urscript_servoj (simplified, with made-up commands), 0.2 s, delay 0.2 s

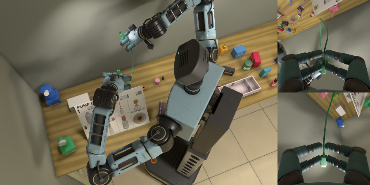R joints 147 40 -101 122 97 -80 -12, 434 -85 564, 71 5 -71, -7 100 0, 4, tips 19 -10 109, 19 10 109, -19 13 110, -19 -13 110. L joints 75 60 -25 129 -64 82 95, 348 104 567, 26 -74 -62, 94 33 0, 3, tips 19 10 109, 19 -10 109, -19 -11 109, -19 11 109. Torso joints 813. Base. Camera -21 520 1472, 25 -39 -89, -87 -50 -3
right: servoj([2.5731, 0.6981, -1.7544, 2.1306, 1.6949, -1.3995, -0.2075])
right: rq_move(247)
right: set_thumb([0.019, -0.010, 0.109])
right: set_index([0.019, 0.010, 0.109])
right: set_middle([-0.019, 0.013, 0.110])
right: set_ring([-0.019, -0.013, 0.110])
left: servoj([1.3066, 1.0454, -0.4449, 2.2569, -1.1131, 1.4301, 1.6652])
left: rq_move(248)
left: set_thumb([0.019, 0.010, 0.109])
left: set_index([0.019, -0.010, 0.109])
left: set_middle([-0.019, -0.011, 0.109])
left: set_ring([-0.019, 0.011, 0.109])
set_torso([0.813])
set_base([0.000, 0.000, 0.0000])

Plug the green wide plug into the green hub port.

right: servoj([2.5717, 0.6954, -1.7550, 2.1279, 1.6942, -1.3988, -0.2079])
right: set_index([0.019, 0.009, 0.109])
right: set_middle([-0.019, -0.011, 0.085])
right: set_ring([-0.019, 0.011, 0.085])
left: servoj([1.3042, 1.0467, -0.4443, 2.2550, -1.1125, 1.4302, 1.6621])
left: set_thumb([0.019, 0.009, 0.109])
left: set_index([0.019, -0.009, 0.109])
left: set_middle([-0.019, 0.012, 0.086])
left: set_ring([-0.019, -0.011, 0.086])
set_base([0.001, 0.002, 0.0042])
